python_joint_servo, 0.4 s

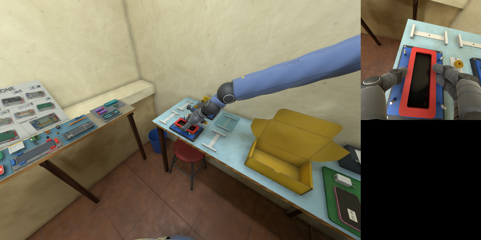R joints 116 30 -127 122 -27 -13 -161, 729 42 50, 35 49 -80, 89 -45 11, 64, tips 0 -44 177, 15 37 177, -15 47 178. Torso joints 555. Base. Camera 141 6 581, 76 10 -64, 12 -99 0
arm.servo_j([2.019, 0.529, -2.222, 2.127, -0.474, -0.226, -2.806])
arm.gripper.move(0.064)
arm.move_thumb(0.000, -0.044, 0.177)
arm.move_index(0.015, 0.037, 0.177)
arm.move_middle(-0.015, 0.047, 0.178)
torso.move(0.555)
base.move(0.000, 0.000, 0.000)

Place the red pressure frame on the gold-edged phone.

arm.servo_j([2.010, 0.528, -2.223, 2.125, -0.470, -0.233, -2.811])
arm.gripper.move(0.050)
arm.move_thumb(0.000, -0.037, 0.176)
arm.move_index(0.015, 0.038, 0.177)
arm.move_middle(-0.015, 0.036, 0.177)
